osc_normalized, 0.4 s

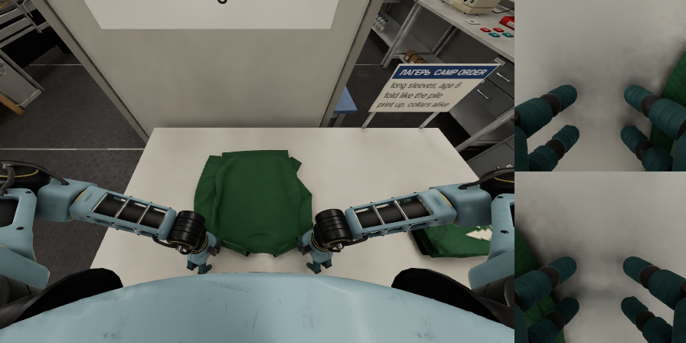R 195 -171 22, -13 0 -99, -92 -38 12, 35, tips 19 -26 131, 19 25 131, -19 25 131, -19 -26 131. L 190 158 22, -13 0 -99, 92 -37 -13, 35, tips 19 26 131, 19 -26 131, -19 -25 131, -19 25 131. Base. Head 0 57. Camera 122 0 637, 54 0 -84, 0 -100 0

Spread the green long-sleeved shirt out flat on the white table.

[0.000, 0.000, 0.000, 0.000, 0.000, 0.000, 0.38, 0.000, 0.000, 0.000, 0.000, 0.000, 0.000, 0.000, 0.000, 0.000, 0.000, 0.000, 0.000, -0.005, 0.001, -0.001, 0.000, 0.000, 0.000, 0.37, 0.000, 0.000, 0.000, 0.000, 0.000, 0.000, 0.000, 0.000, 0.000, 0.000, 0.000, 0.000, 0.000, 0.000, 0.000, 0.000, 0.000]
